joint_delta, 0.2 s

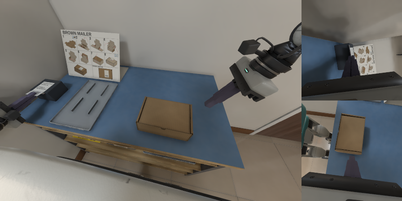R joints 129 49 -124 110 -54 64 -42, 426 -155 172, 0 35 -94, 100 -2 -1, 0. L joints 129 133 -134 83 -11 26 -19, 375 715 80, 97 19 -14, 14 0 99, 0. Torso joints 312. Base. Head 12 50. Camera 145 16 477, 63 13 -77, 21 -98 0

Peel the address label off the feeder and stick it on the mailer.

R502497499502497499505500 L502500499497500502499499 B500500500
